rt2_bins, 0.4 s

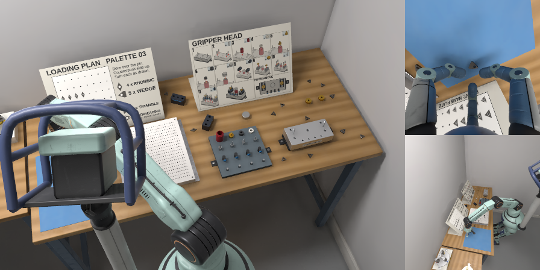R 540 341 50, 0 0 -100, 88 47 0, 28, tips 0 -22 133, 19 11 133, -19 11 133. Base. Camera -429 115 1409, 53 -17 -83, -31 -95 -1

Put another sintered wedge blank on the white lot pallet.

0 128 128 126 128 128 128 205 128 128 128 128 128 128 128 128 128 128 128 128
